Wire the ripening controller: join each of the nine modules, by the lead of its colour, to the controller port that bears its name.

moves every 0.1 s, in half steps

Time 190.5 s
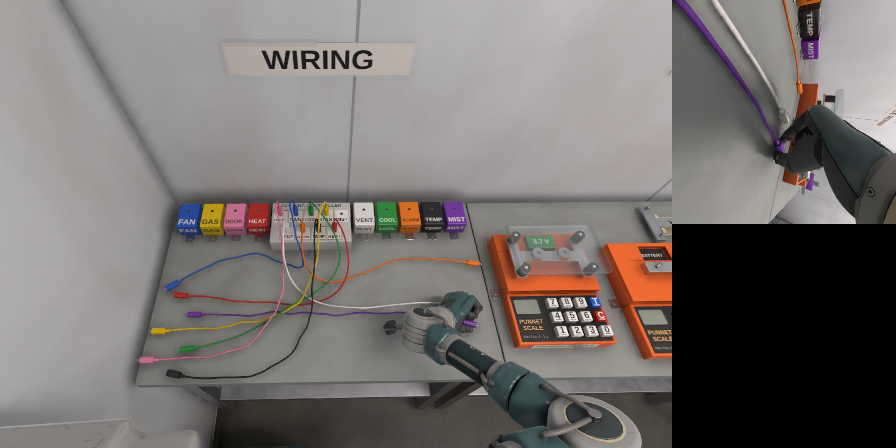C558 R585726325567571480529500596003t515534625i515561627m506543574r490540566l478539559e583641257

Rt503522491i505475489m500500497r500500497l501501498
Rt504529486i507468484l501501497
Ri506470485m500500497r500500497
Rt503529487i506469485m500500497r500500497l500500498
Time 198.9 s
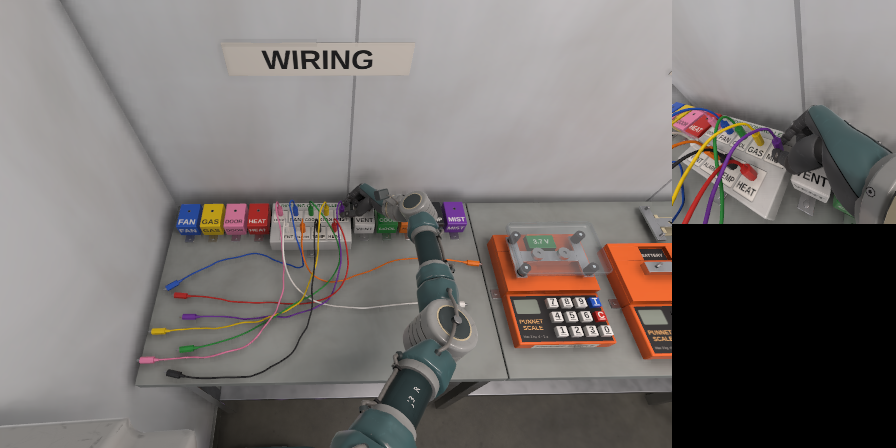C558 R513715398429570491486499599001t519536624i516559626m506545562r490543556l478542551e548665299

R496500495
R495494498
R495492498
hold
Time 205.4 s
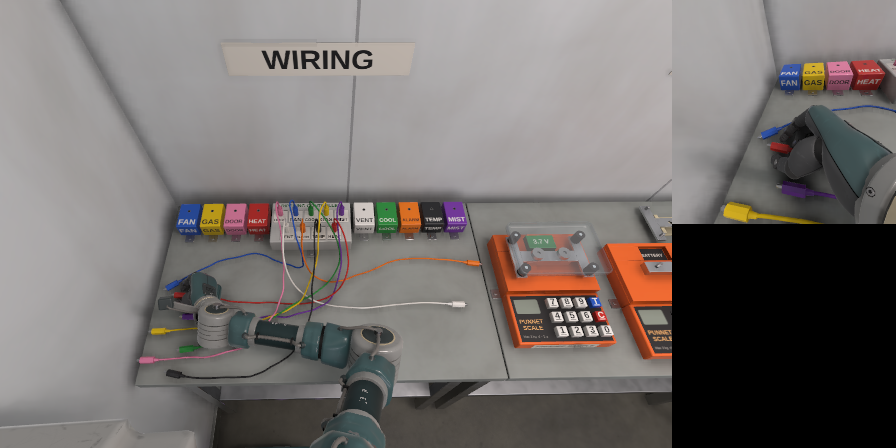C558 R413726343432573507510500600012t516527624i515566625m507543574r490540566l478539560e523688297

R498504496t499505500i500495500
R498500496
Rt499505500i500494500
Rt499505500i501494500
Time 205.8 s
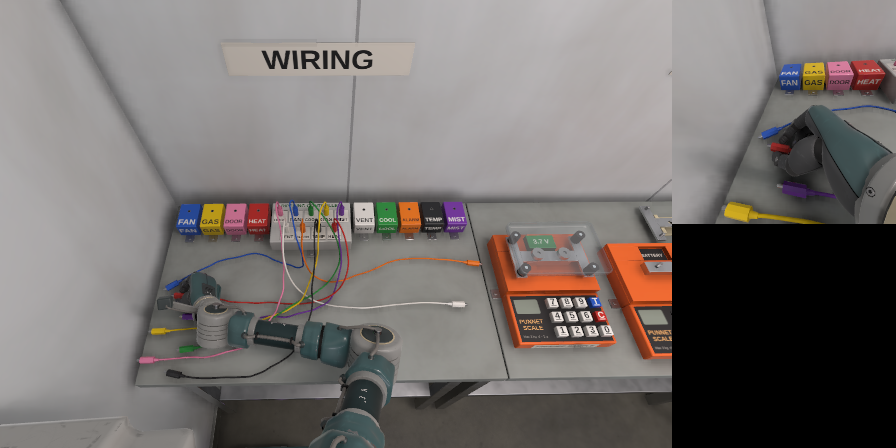C558 R413726343432573507510500600005t516532625i516561626m507543574r490540566l478539560e523688297

R499500498i501494500
Rt499501500i500498500
Rt499510497i501489496m500500499r500500499l501500499
Rt501518494i503481493m500500497r500500497l501500497
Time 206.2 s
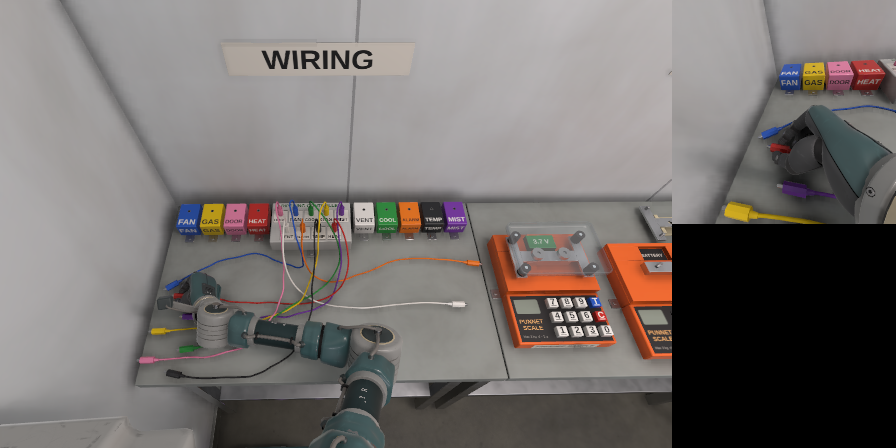C558 R413726343432573506510500600002t516533625i516558626m507543573r490541566l479539559e523688297

Rt501521493i504479492
Rt500513496i502487496m500500497r500500497l501500497
Ri500488496m500500497r500500497l501500497
Rm500500497
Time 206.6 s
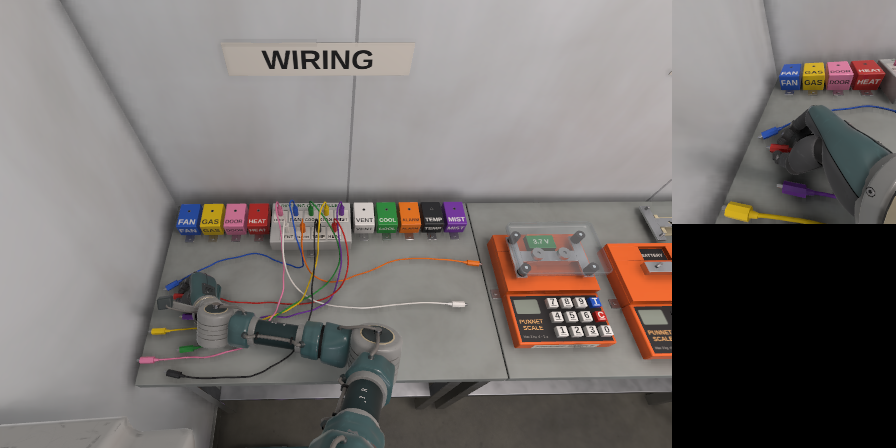C558 R413726343432573506510500600002t516534625i517558626m507543569r490540562l479539555e523688297

Rt500515495i501485494m500500497r500500497l500500498
Rm500500497l500500498
R499498498t501517494i502482493m500500497r500501497l500500498
R499496498t501520493i503480492m500500497l500501498
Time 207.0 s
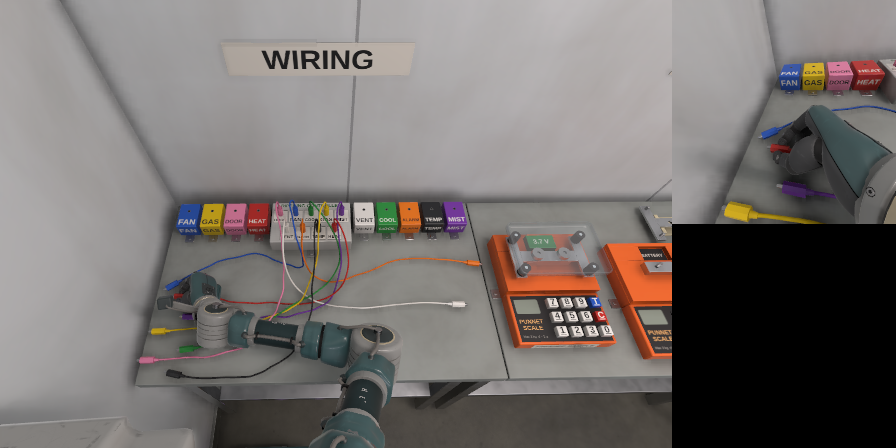C558 R413726343432573506510500600002t515534625i516557626m507543565r490541558l479540553e523688297

R497490499t502521493r500501498
R497484497t501514496i502486495m500501498r500501498l500501499
R497476499t501512497i502488496l500501499
R502472504m500501499r499501499e503482514
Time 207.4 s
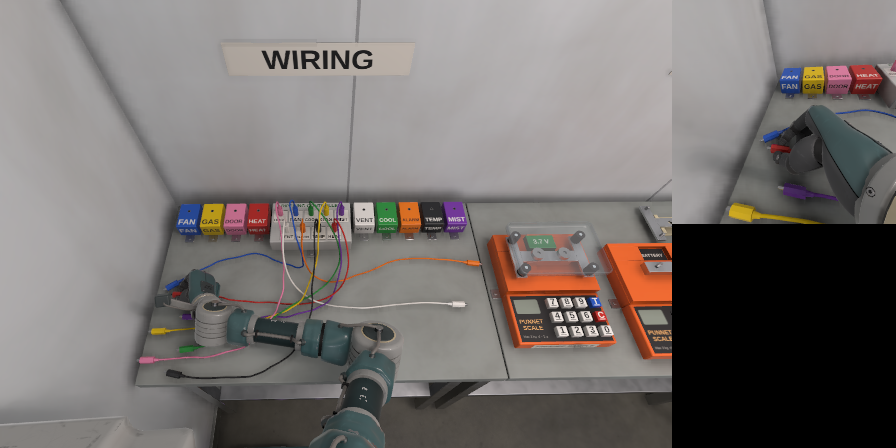C558 R413722343432573507510500600003t515533625i516557626m507544563r490542556l478541551e524687298

R508458514503500490500t501513496r499501499l500501499e503464529
R516444524504496477500
R521442535503494466500
R524450542504494462500r500501500
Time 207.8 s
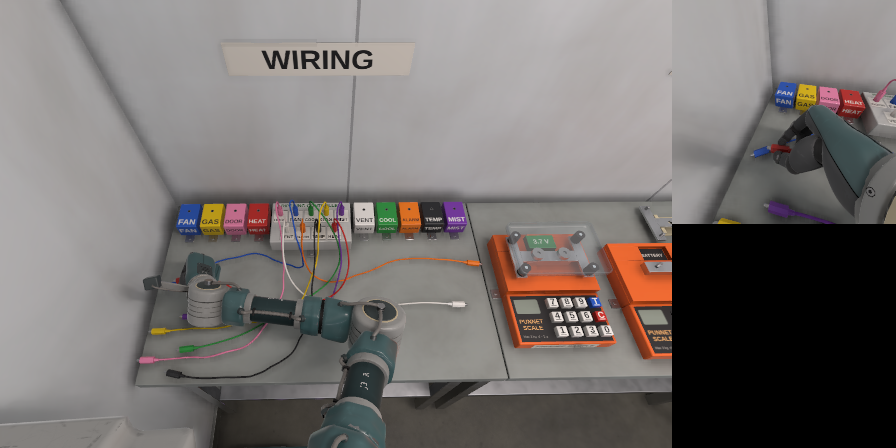C558 R417712349445584507507497600003t515534625i516558626m507545563r490542556l478542551e524677306

R527460545503494460500
R530466546505492459500e485430538
R531472550506492461500e486432534
R532474552506494461500
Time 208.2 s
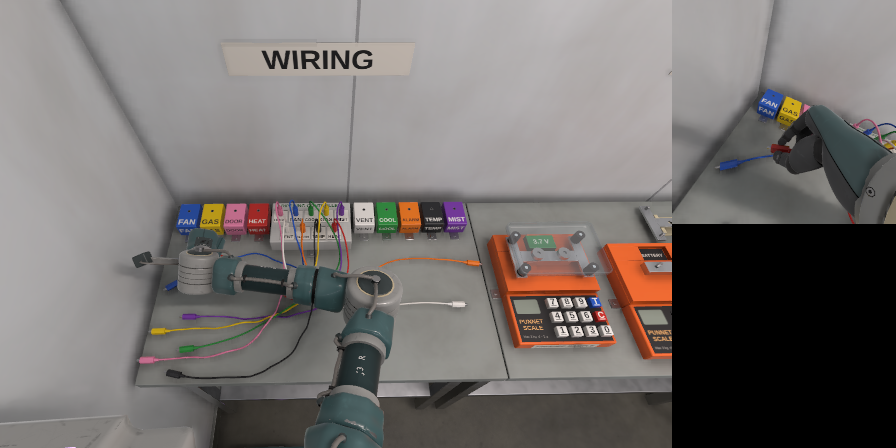C558 R425706360471595507500492600003t515534625i516558626m507545563r490543556l478542551e521663314

R532476552503494460500
R532478552505494459500
R533482554506494461500
R533484554506494461500
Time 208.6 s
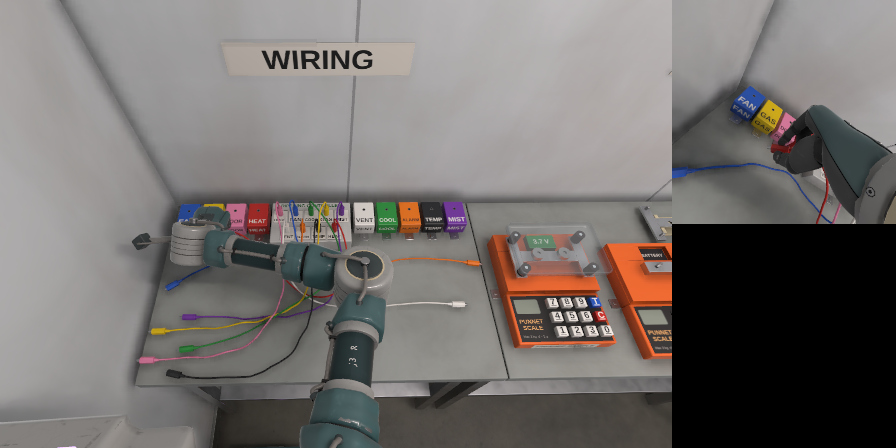C558 R434702372499600510493490599003t515534625i516558626m507545563r490543556l478542551e516653318

R533486554505492459500
R532486552505492459500t502514496i503485495e466462512
R531490550506494461500t502516495i503483494e465464510
R531492550506494461500t502519493i503481492
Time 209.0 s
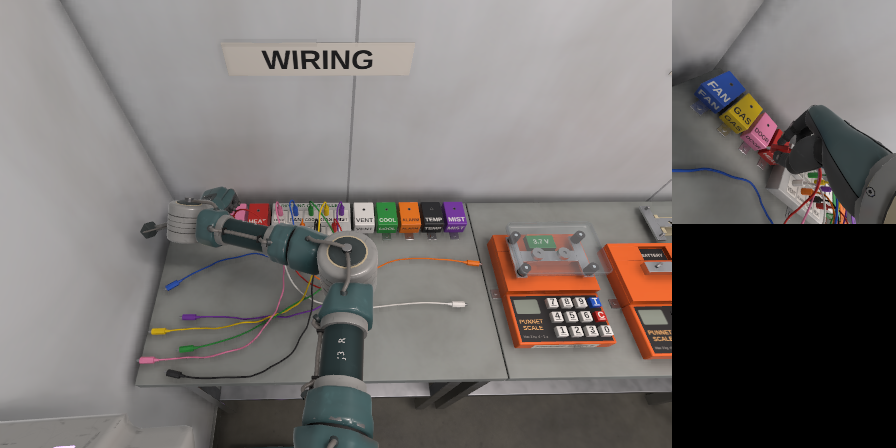C558 R442700383527595513485491598002t515534625i516557626m507545563r490543556l478542551e510645320

R529496549506494461500t502521492i503479491
R528498547506494461500t502523491i504477490
R525504544506492461500t503525490i505476489
R523508540505492459500i503476489
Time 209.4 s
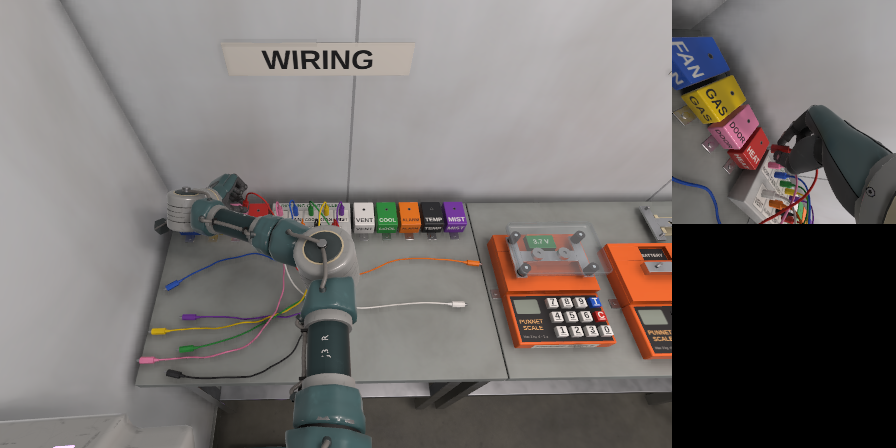C558 R449700394552583518478493597002t514534625i516557626m507545563r490543556l478542551e502642321

R520518537506494461500
R514526533506494463500
R509532527504494472500e455534490
R504532516502496484500e472542490
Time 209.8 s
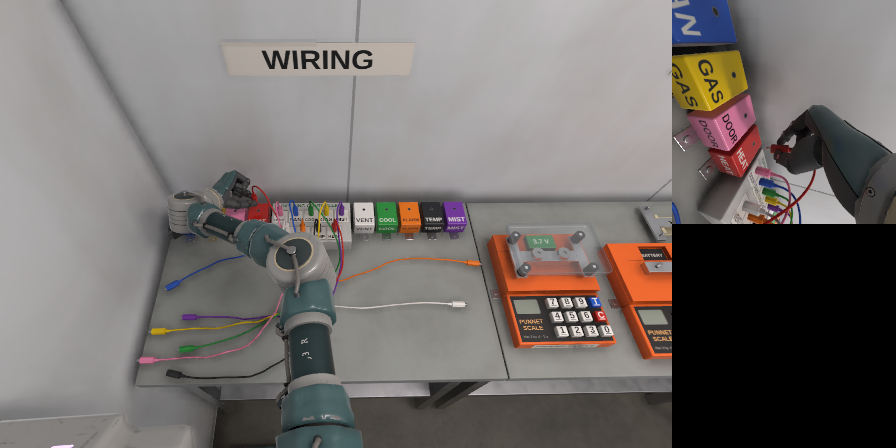C558 R453705401569569522473497596001t514534624i518557626m507545563r490543556l478542551e491645320

R504522505t503520493i502480491e487532495
R502508499t502513496i500486495e495514498
Rt502512497i500488496e496504500
R499500498t503512497
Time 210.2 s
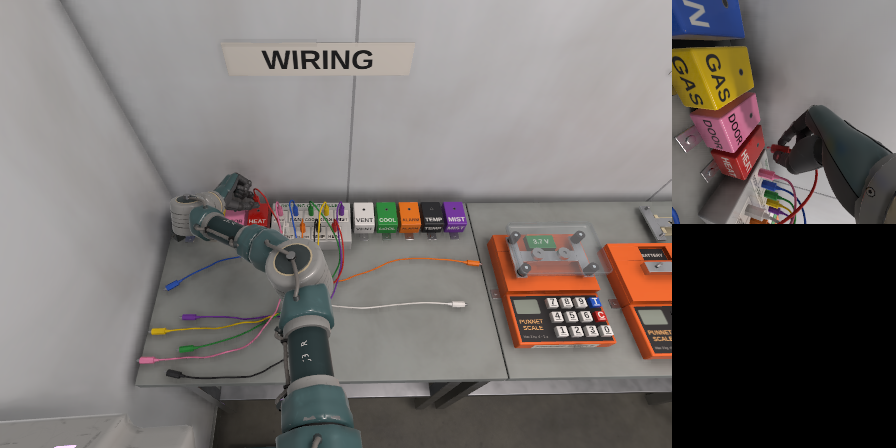C558 R453707401570568523472496596002t515534625i516557626m507545563r490543556l478542551e490649320

hold
hold
hold
hold
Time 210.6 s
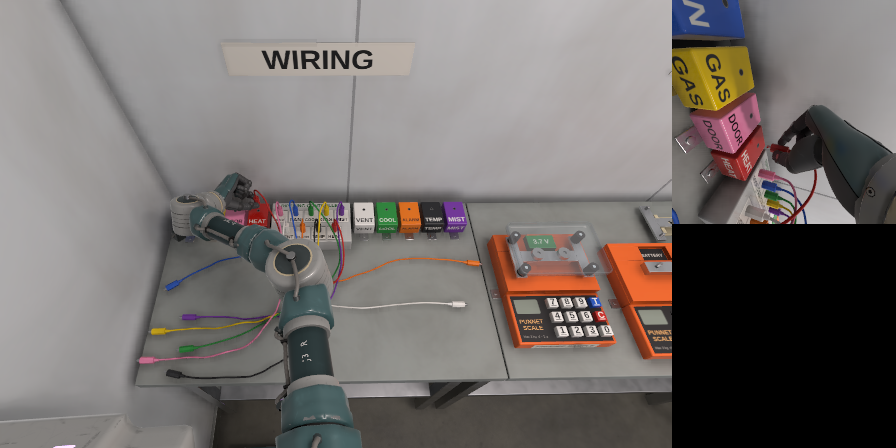C558 R453707402570568523472496596002t516534625i516557626m507545563r490543556l478542551e490649320

R498504496497500499500t500512496
R497508497495502498500e484516493
R497512497e485524491
R497512497497500499500e489520494
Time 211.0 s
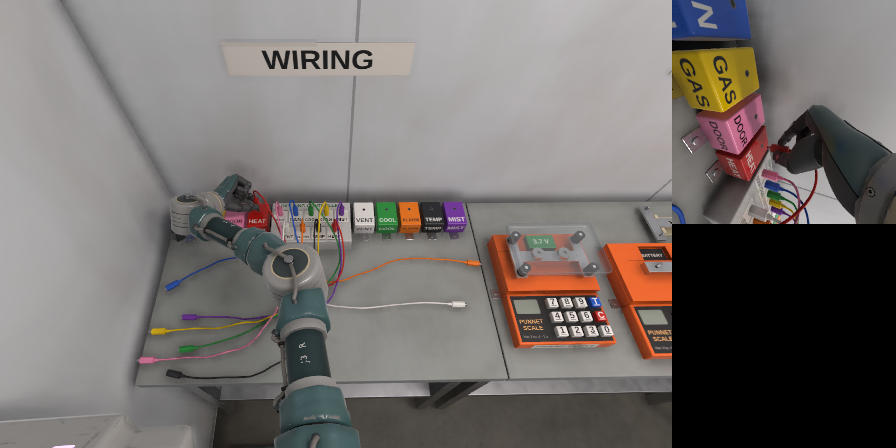C558 R453709401571568520473499596002t516534625i516557626m507545563r490543556l478542551e489652319

R500510496e492518497
R498508496e494514496
R501510497e494514496
R500510496e494518496
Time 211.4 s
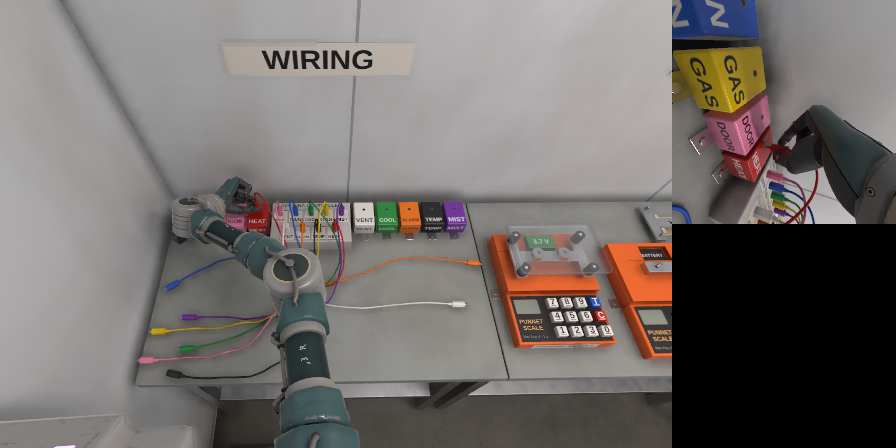C558 R453711401571568520473500596002t515534625i516557626m507545563r490543556l478542551e488655318

R500506496
R501504497t501514495i503484494
Rt501516495i503482493
Rt502519494i504480492
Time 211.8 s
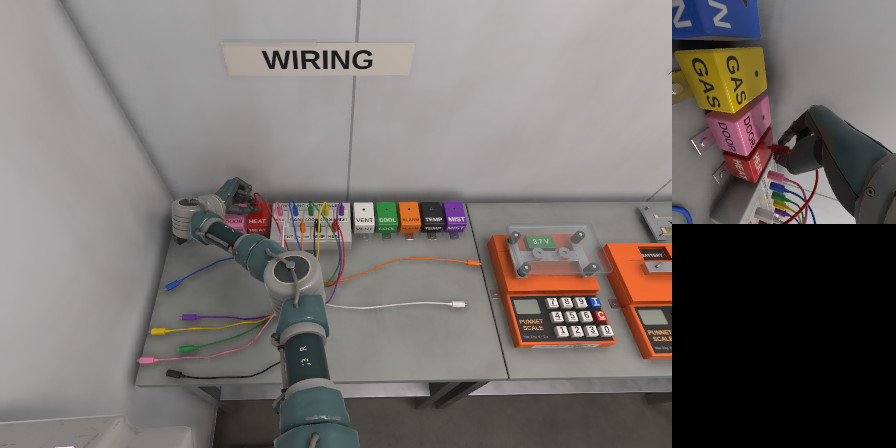C558 R453712401571568521472499596002t515534625i516557626m507545563r490543556l478542551e488656317

Rt502522492i504477490
R502506495503500501500t503524491i503475488
R504510490507500501500
Rt505522491
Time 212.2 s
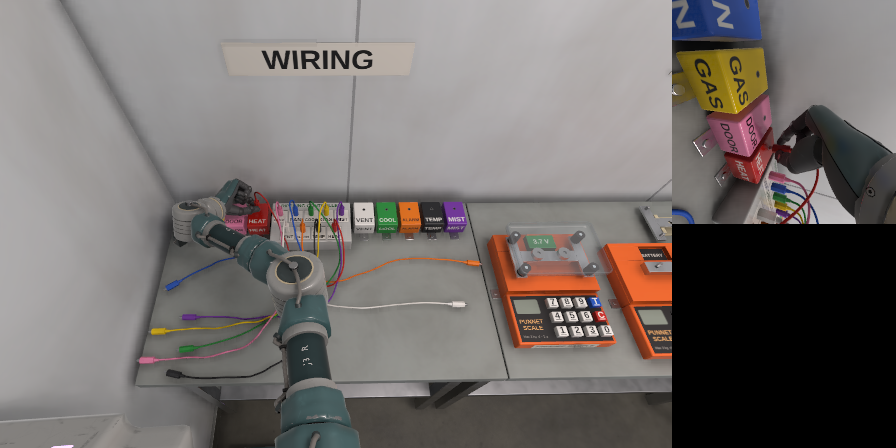C558 R453712401570567523472496596000t513536624i517557626m507545563r490543556l478542551e489657318

hold
hold
R504508494501502502500
R506510493504502505500t506522492e507516497
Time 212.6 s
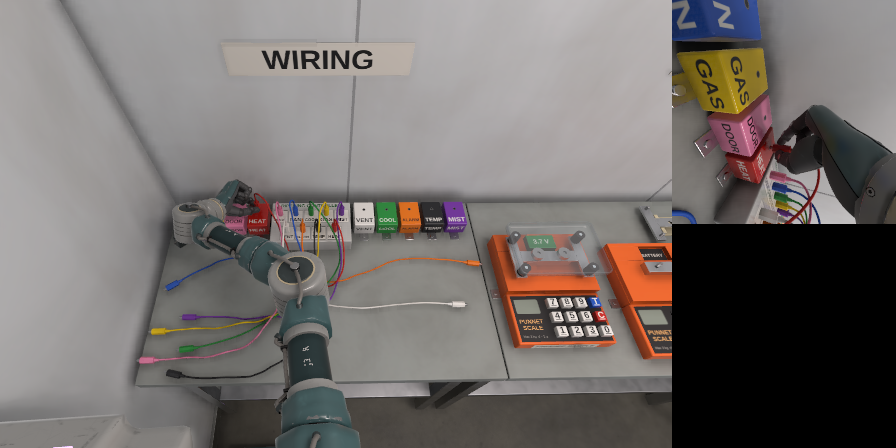C558 R453712401569568524473494596000t513536624i517557626m507545563r490543556l478542551e490657318

hold
hold
hold
Rt507523491
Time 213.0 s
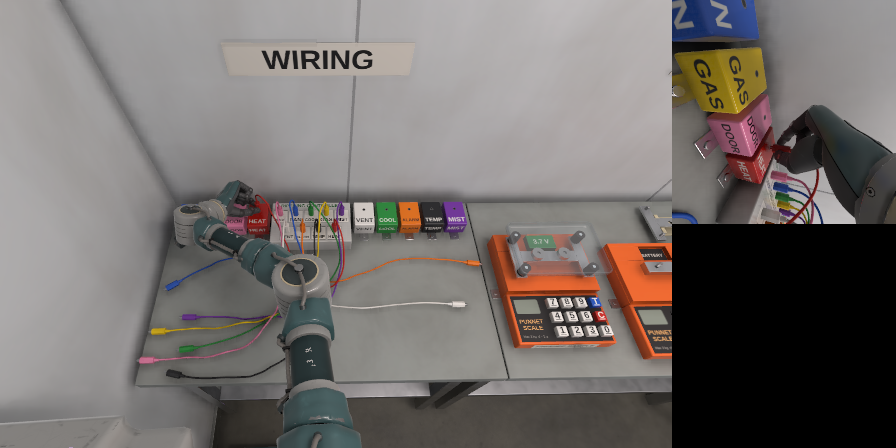C558 R453713401569568525473493596001t513535624i517557626m507545563r490543556l478542551e491658317

hold
R504510494
R505512496
R505512496
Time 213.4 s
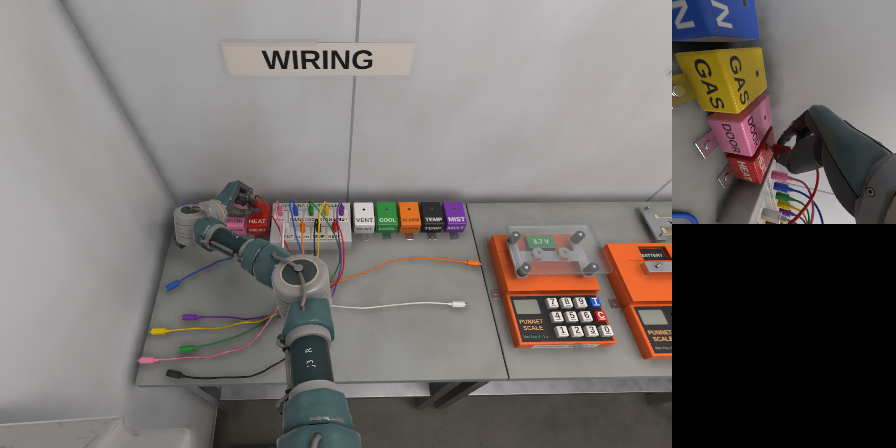C558 R453713400569568525473493596001t514535624i517557626m507545563r490543556l478542551e491658317

hold
hold
R503506497t504514495i501485494
R501502497t501502499i500497499
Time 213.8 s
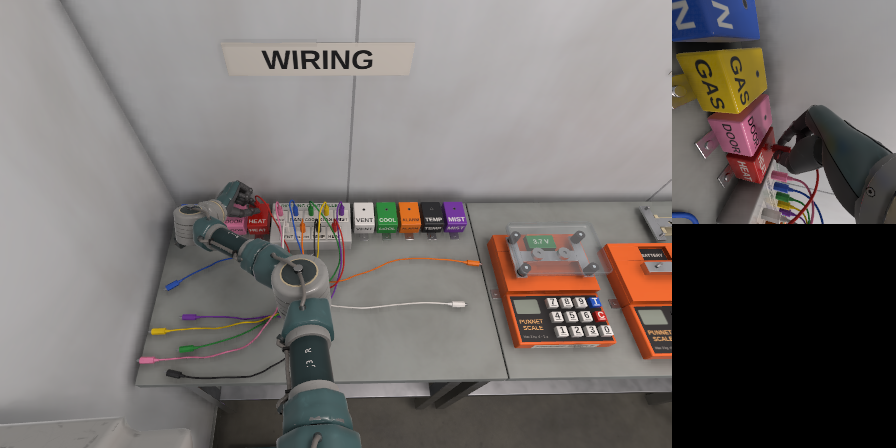C558 R453713400569568524473493596001t514534624i516557626m507545563r490543556l478542551e491658317

R501500497t500499500i501501500
R501498497t500499500i501502500
R502496499496500502500t500499500i500502500
R504494500494500502500t500498500i500502500
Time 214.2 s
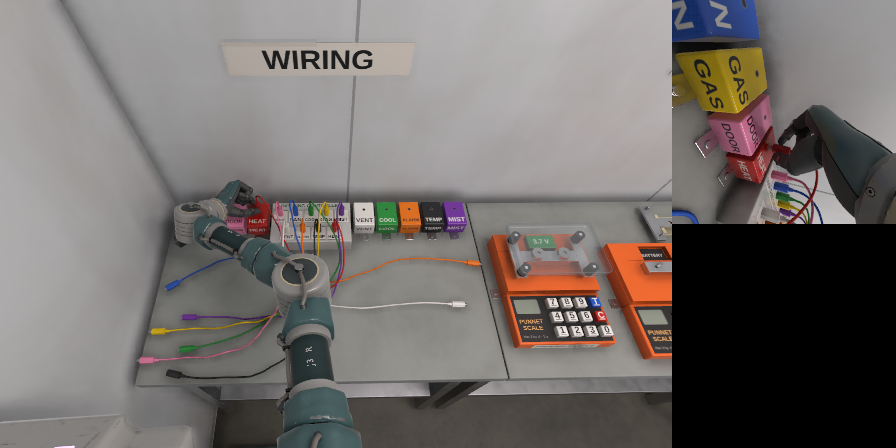C558 R453713401568569523473495596005t514532625i517560626m507545563r490543556l478542551e491658317

R505492502493500503500t501494500i499507500m500499503r500498502l500499502
R504492500493500503500i499505500m500500504r500497504l500499503
R502494499494500502500t501498500m500497505r500498507l501498506
Rm499499507l501499504
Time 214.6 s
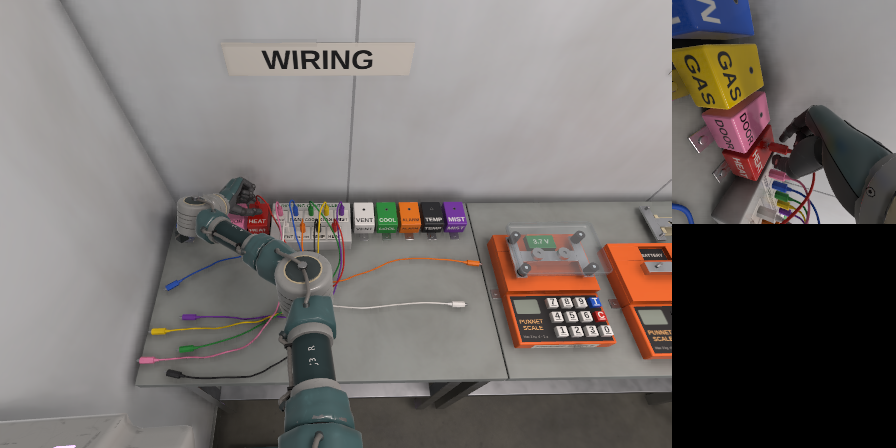C558 R454712401567572520473499596011t515527625i516565626m507543568r490540562l478540555e492657318

Rr500500504l500500502
Rt500501500i499500499l500500502
Rt501504500i500495500m500501503r500500503l501499503
Rt500506500i500494500l501499503
